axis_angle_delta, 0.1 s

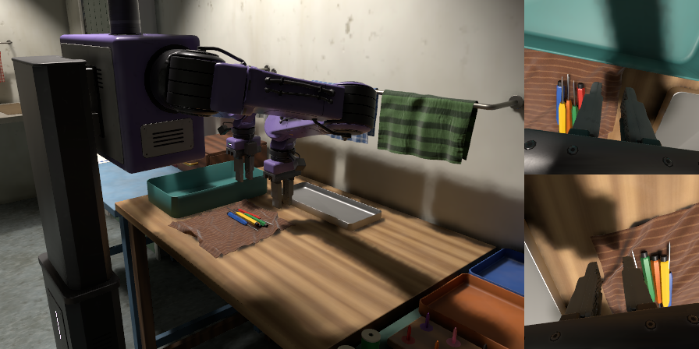R 423 -61 70, 0 0 -100, -100 0 0, 28. L 426 120 95, -1 0 -100, 100 -1 -1, 25. Base. Camera -330 -939 536, 58 75 -32, 79 -62 -1

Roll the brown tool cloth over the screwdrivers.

right position: 0.6 -0.6 -0.2; rotation: -0.54 -0.84 -0.05 0.2
left position: 0.0 -1.4 -2.2; rotation: -0.54 -0.82 -0.17 0.2
base: 0.0 0.0 0.0
